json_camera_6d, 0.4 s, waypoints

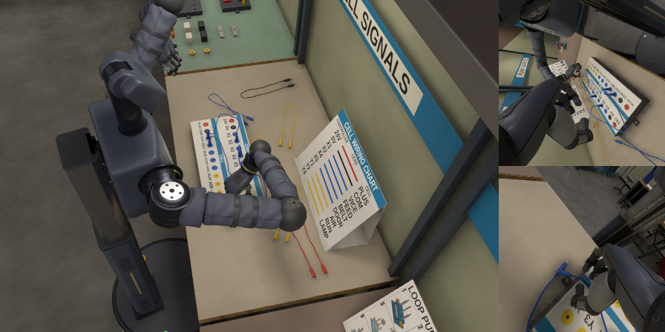R -36 130 1558, 2 64 77, -81 46 -36, 13, tips 17 27 106, 17 66 108, 6 44 74, -10 40 66, -21 39 59. L -271 -365 1667, 56 52 64, -2 -77 64, 14, tips 18 -27 106, 17 -67 108, 7 -44 74, -10 -41 66, -21 -39 59. Base. Camera 1385, 1 -61 -79
{"right": {"position": [-0.036, 0.130, 1.558], "rotation": [0.581, 0.620, -0.528, -0.814, 0.456, -0.360], "gripper": 0.013, "thumb": [0.017, 0.027, 0.106], "index": [0.017, 0.066, 0.108], "middle": [0.006, 0.044, 0.074], "ring": [-0.010, 0.040, 0.066], "little": [-0.021, 0.039, 0.059]}, "left": {"position": [-0.271, -0.365, 1.667], "rotation": [-0.829, 0.366, 0.422, -0.016, -0.770, 0.638], "gripper": 0.014, "thumb": [0.018, -0.027, 0.106], "index": [0.017, -0.067, 0.108], "middle": [0.007, -0.044, 0.074], "ring": [-0.010, -0.041, 0.066], "little": [-0.021, -0.039, 0.059]}, "base": [0.000, 0.000, 0.000]}

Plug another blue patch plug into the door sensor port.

{"right": {"position": [-0.036, 0.132, 1.558], "rotation": [0.580, 0.620, -0.529, -0.814, 0.455, -0.361], "gripper": 0.013, "thumb": [0.017, 0.027, 0.107], "index": [0.018, 0.066, 0.108], "middle": [0.006, 0.044, 0.074], "ring": [-0.010, 0.041, 0.066], "little": [-0.021, 0.039, 0.059]}, "left": {"position": [-0.270, -0.365, 1.666], "rotation": [-0.829, 0.373, 0.417, -0.025, -0.770, 0.638], "gripper": 0.014, "thumb": [0.018, -0.026, 0.107], "index": [0.017, -0.067, 0.108], "middle": [0.007, -0.043, 0.074], "ring": [-0.010, -0.041, 0.066], "little": [-0.021, -0.040, 0.059]}, "base": [0.000, 0.000, 0.001]}
